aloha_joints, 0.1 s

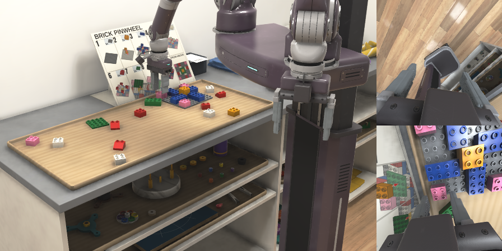R joints 81 59 49 39 0 33 77, 129 -642 53, 0 -1 -100, -37 93 -1, 44. L joints 49 0 28 140 1 10 -5, 187 335 281, 1 1 -100, 71 -71 0, 94. Torso joints 839. Base. Camera 832 1162 742, -38 -83 -40, -91 42 -1
[0.864, 0.008, 0.495, 2.451, 0.009, 0.178, -0.086, 1.00, 1.421, 1.025, 0.853, 0.677, 0.005, 0.580, 1.342, 0.47, 0.839, 0.000, 0.000, 0.000]

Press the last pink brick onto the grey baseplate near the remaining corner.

[0.863, 0.010, 0.494, 2.449, 0.010, 0.179, -0.086, 1.00, 1.327, 0.887, 0.906, 0.764, 0.004, 0.578, 1.394, 0.47, 0.839, 0.000, 0.000, 0.000]
